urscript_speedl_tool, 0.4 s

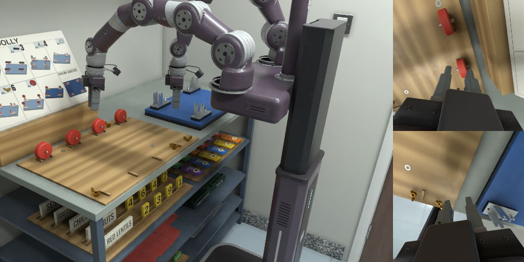R -56 498 1349, -1 100 0, 0 0 100, 29. L -369 497 1281, -10 99 -6, -50 0 87, 29. Base. Camera 634, 2 42 91, 100 -5 0

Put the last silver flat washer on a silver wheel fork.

speedl(in_tool([0.000, -0.001, 0.000, 0.00, 0.00, 0.00]), a=5) # right
rq_move(177) # right
speedl(in_tool([0.000, 0.000, 0.000, 0.00, 0.00, 0.00]), a=5) # left
rq_move(177) # left
set_base([-0.001, 0.246, -0.004])
